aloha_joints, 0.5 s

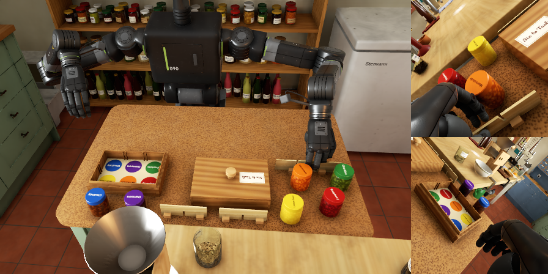R joints 55 66 -11 131 79 -90 27, 420 -270 998, 13 5 -99, 92 38 14, 60, tips 14 9 124, 21 84 125, 4 84 125, -13 85 122, -28 87 109. L joints 66 78 -46 102 73 -68 22, 518 443 900, 0 0 -100, -100 -1 0, 10, tips 16 -35 123, 24 -61 125, 6 -60 124, -10 -40 65, -22 -39 58. Torso joints 190. Base. Camera 1209 225 1590, -75 -10 -66, -11 99 -3
[1.147, 1.370, -0.799, 1.777, 1.268, -1.183, 0.382, 0.11, 0.016, -0.035, 0.123, 0.024, -0.061, 0.125, 0.006, -0.060, 0.124, -0.010, -0.040, 0.065, -0.022, -0.039, 0.058, 0.964, 1.158, -0.192, 2.292, 1.382, -1.567, 0.475, 0.62, 0.014, 0.009, 0.124, 0.021, 0.084, 0.125, 0.004, 0.084, 0.125, -0.013, 0.085, 0.122, -0.028, 0.087, 0.109, 0.190, 0.000, 0.000, 0.000]

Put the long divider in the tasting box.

[1.142, 1.372, -0.801, 1.778, 1.267, -1.177, 0.383, 0.17, 0.015, -0.031, 0.125, 0.024, -0.062, 0.126, 0.006, -0.062, 0.125, -0.010, -0.040, 0.065, -0.021, -0.039, 0.059, 0.964, 1.158, -0.192, 2.292, 1.382, -1.567, 0.475, 0.63, 0.015, 0.009, 0.124, 0.021, 0.085, 0.125, 0.004, 0.084, 0.125, -0.013, 0.084, 0.122, -0.028, 0.087, 0.109, 0.190, 0.000, 0.000, 0.000]
